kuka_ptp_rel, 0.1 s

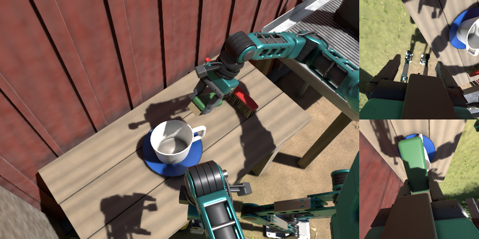R joints 55 60 -34 109 80 -89 172, 489 -280 253, 39 28 -88, -70 71 -9, 47. L joints 107 16 -95 82 -74 92 -114, 472 29 271, 0 0 -100, 0 -100 0, 94. Torso joints 12. Camera 497 222 1050, 5 -48 -87, -99 -12 0

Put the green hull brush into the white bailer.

R: PTP_REL {A1 -1.09, A2 -2.82, A3 2.24, A4 -0.90, A5 -2.16, A6 -1.05, A7 0.23}
R: GRIP(37.4)
L: PTP_REL {A1 -0.06, A2 0.06, A3 -0.03, A4 0.08, A5 -0.05, A6 -0.08, A7 0.01}
